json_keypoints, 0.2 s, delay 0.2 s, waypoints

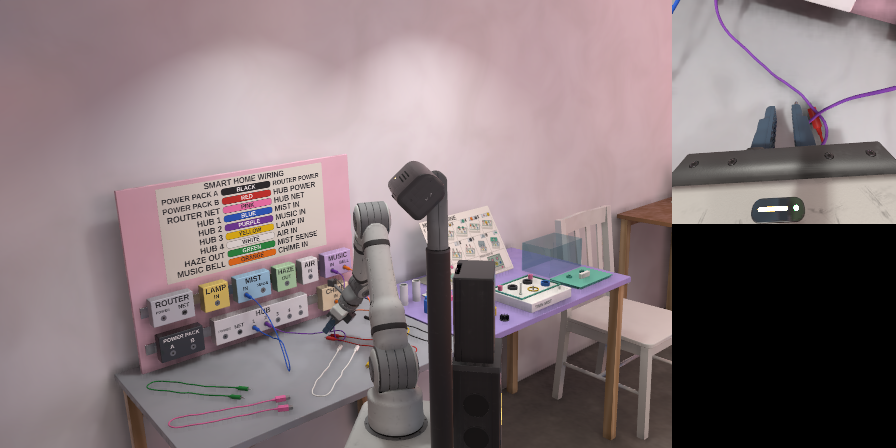R 375 -468 813, 60 -14 -79, -24 -97 -1, 18. Base. Camera -231 1455 1691, 27 -93 -25, -96 -26 -6
{"arm": {"points": [303.3, -451.0, 907.3, 379.6, -449.5, 812.8, 370.5, -486.5, 812.6]}, "base": [0.0, 0.0, 0.000]}

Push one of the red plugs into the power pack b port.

{"arm": {"points": [301.8, -468.3, 900.8, 377.2, -468.6, 805.8, 368.9, -502.7, 805.8]}, "base": [0.5, 0.0, 0.000]}
